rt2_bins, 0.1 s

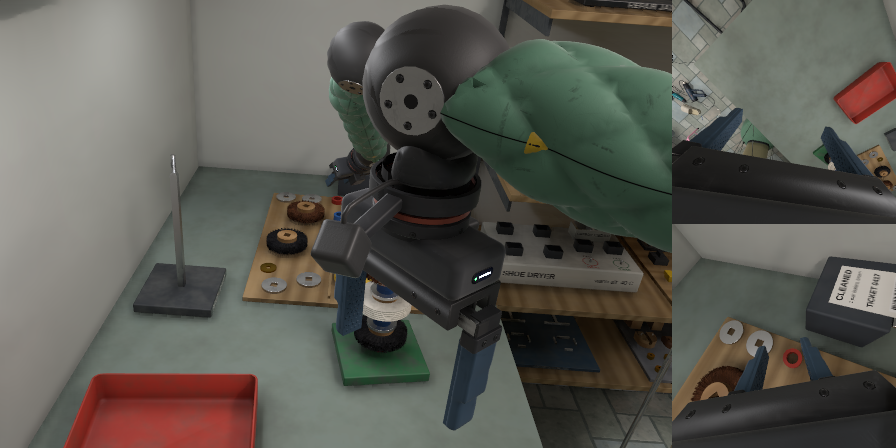R 121 -1074 83, -7 -70 -71, -99 11 0, 46. L 825 -125 475, 0 0 -100, 0 -100 0, 110. Base. Camera 1091 112 777, -56 -68 -48, -79 61 6

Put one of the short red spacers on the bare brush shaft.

0 126 128 120 128 128 128 149 128 128 128 128 128 128 0 128 128 128
